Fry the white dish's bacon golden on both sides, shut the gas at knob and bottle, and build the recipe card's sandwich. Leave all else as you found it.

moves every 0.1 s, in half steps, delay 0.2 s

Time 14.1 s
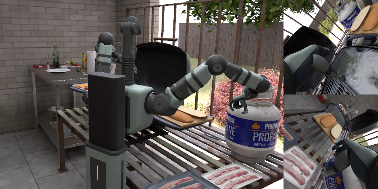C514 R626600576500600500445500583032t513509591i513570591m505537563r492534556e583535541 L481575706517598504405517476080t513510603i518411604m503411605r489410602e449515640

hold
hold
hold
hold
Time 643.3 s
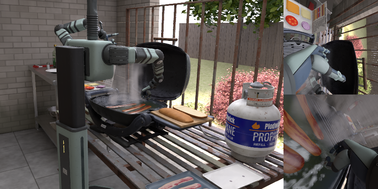C514 R511627734500600500416500555006t515526590i515553592m505537562r492534556e524540664 L452519770593499536523424440060t513510603i513411604m505464562r492466555e354504742

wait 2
R501520496500502502500
R501538496
R499540496502502500500
R499530496
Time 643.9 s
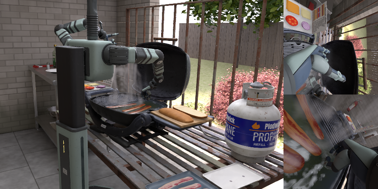C514 R511631734500600500417500555006t515526590i515553592m505537562r492534556e523543665 L452519770593499536523424440060t513510603i513411604m505464562r492466555e354505742

R499516496
R499504496500500500500
R499498496
hold
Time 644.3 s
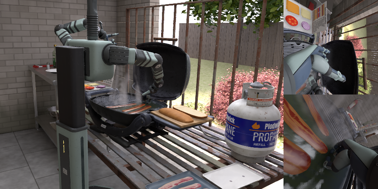C514 R512635734500600500417500556006t515526590i515553592m505537562r492534556e522546665 L452519770593500536523424440060t513510603i513411604m505464562r492466555e354504742

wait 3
R500500498
hold
R499500496
hold
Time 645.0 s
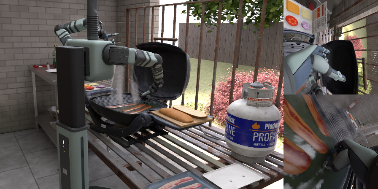C514 R511635734500600500417500556006t515526590i515553592m505537562r492534556e522546665 L452519770593499536523424440060t513510603i513411604m505464562r492466555e354505742

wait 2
R497500494
R494500489
R493498485
R491498483
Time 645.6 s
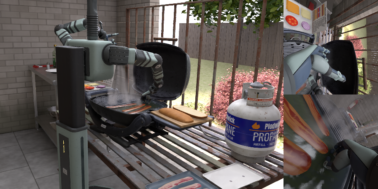C514 R511636733500600500417500556006t515526590i515553592m505537562r492534556e523546665 L452519770593499536523424440060t513510603i513411604m505464562r492466555e354504742

R491500483
R491500485
R491498485
R491498485
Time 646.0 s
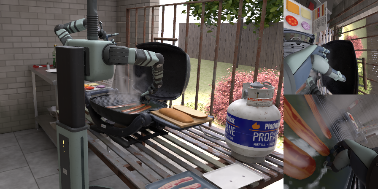C514 R509636730500600500417500556006t515526590i515553592m505537562r492534556e525544663 L452519770593499536523424440060t513510603i513411604m505464562r492466555e354505742

R491500483
R491500483
R493500485
R493500485
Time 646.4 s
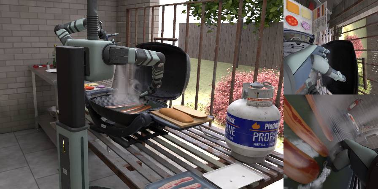C514 R507636727500600500417500556006t515526590i515553592m505537562r492534556e527543661 L452519770593499536523424440060t513510603i513411604m505464562r492466555e354505742

R491500483
R489500482i500499500
R488500480
R491500483
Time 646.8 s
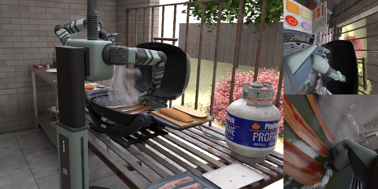C514 R506636725500600500417500556006t514526591i515553592m505537562r492534556e528542659 L453519770593500536523424440060t513510603i513411604m505464562r492466555e354505742

R494500489
hold
hold
hold
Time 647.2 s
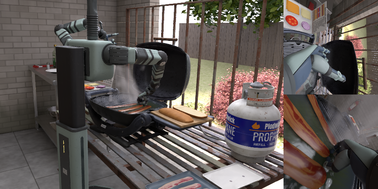C514 R505636723500600500417500556007t514525591i515553592m505537562r492534556e529541658 L453519770593499536523424440060t513510603i513411604m505464562r492466555e354505742

hold
hold
hold
hold
R506480499
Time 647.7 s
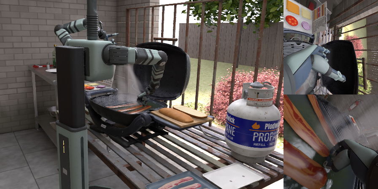C514 R504636723500600500417500556006t515526591i515552592m505537562r492534556e529541658 L452519770593499536523424440060t513510603i513411604m505464562r492466555e354505742

R516462501
R544460499500498500500
R572470492500496500500
R574476492500494500500
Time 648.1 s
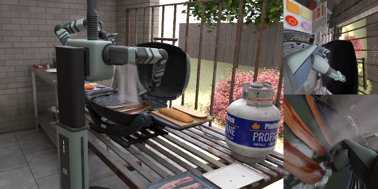C514 R509630723500600500417500555006t515526590i515553592m505537562r492534556e530537657 L452519770593499536523424440060t513510603i513411604m505464562r492466555e354505742

R558484492
R532492495
hold
hold
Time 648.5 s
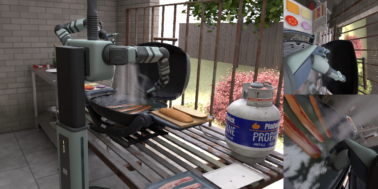C514 R521627722500600500415500553006t515526590i515553592m505537562r492534556e531536656 L453519770593500536523424440060t513510603i513411604m505464562r492466555e354505742

hold
hold
hold
hold
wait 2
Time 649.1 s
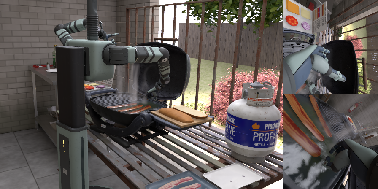C514 R521627722500600500415500553006t515526590i515553592m505537562r492534556e531536656 L452519770593499536523424440060t513510603i513411604m505464562r492466555e354505742

R499518496
R499538494
R499542494
R501530496
R499516496
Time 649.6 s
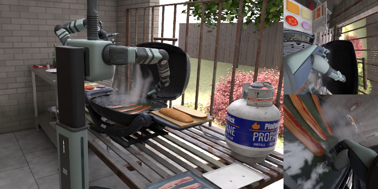C514 R521633722500600500415500553006t515526590i515553592m505537562r492534556e530541657 L452519770593499536523424440060t513510603i513411604m505464562r492466555e354505742

hold
hold
hold
hold
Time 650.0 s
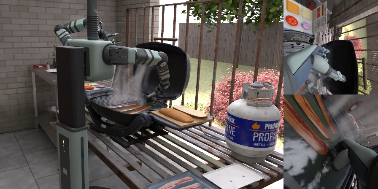C514 R521635722500600500415500553006t515526590i515553592m505537562r492534556e530542657 L452519770593499536523424440060t513510603i513411604m505464562r492466555e354505742

hold
hold
R500500498
hold
R499500496
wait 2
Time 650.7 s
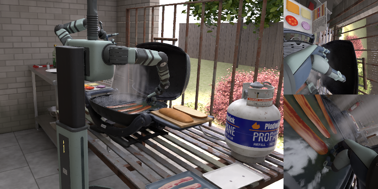C514 R521635722500600500415500553006t515526590i515553592m505537562r492534556e530543657 L452519770593499536523424440060t513510603i513411604m505464562r492466555e354505742

hold
R497500494
R494500489
R491498483
R491498483
R491500483
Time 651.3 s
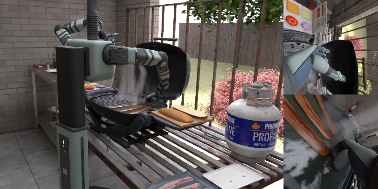C514 R520635720500600500415500553006t515526590i515553592m505537562r492534556e531542656 L452519770593499536523424440060t513510603i513411604m505464562r492466555e354505742

R491500483
R491500483
R489500482
R486500480
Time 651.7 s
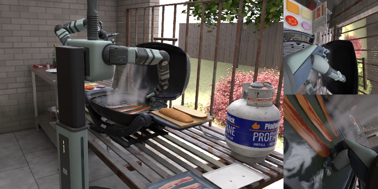C514 R518635717500600500415500553007t514526591i515553592m505537562r492534556e532540654 L453519770593500536523424440060t513510603i513411604m505464562r492466555e354505742

R491500481
R491500483
R489500484
R494500487
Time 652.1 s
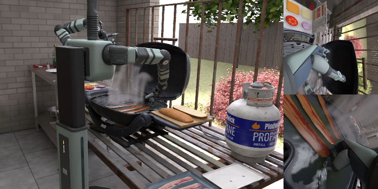C514 R516636714500600500415500553006t514526591i515552592m505537562r492534556e533539652 L452519770593499536523424440060t513510603i513411604m505464562r492466555e354505742

hold
Ri500501500
R500500498
hold
hold
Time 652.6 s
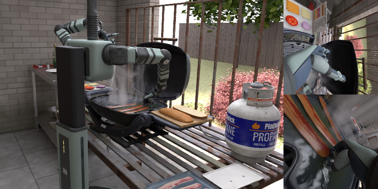C514 R515636713500600500415500553006t515526590i515553591m505537562r492534556e534538652 L452519770593499536523424440060t513510603i513411604m505464562r492466555e354505742

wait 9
Ri499500501
hold
hold
hold
hold
hold
hold
hold
Ri500501501
hold
hold
Ri499501501
hold
hold
hold
hold
hold
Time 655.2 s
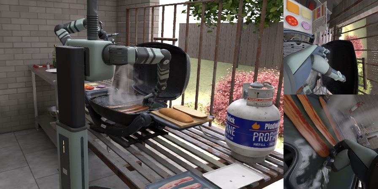C514 R515636713500600500415500553006t515526590i515553592m505537562r492534556e534538652 L452519770593499536523424440060t513510603i513411604m505464562r492466555e354505742

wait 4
R502478500
R500454498
R488430488i500500499
R475416474500500502500
R472414464504504513500
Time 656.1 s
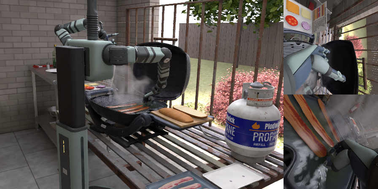C514 R515629713500600500415500553006t515526590i514554593m505537562r492534556e535531649 L453519770593500536523424440060t513510603i513411604m505464562r492466555e354505742

R475422460506510523500
R485438462507512531500
R492452467508514533500
R495464470508514533500e521526432
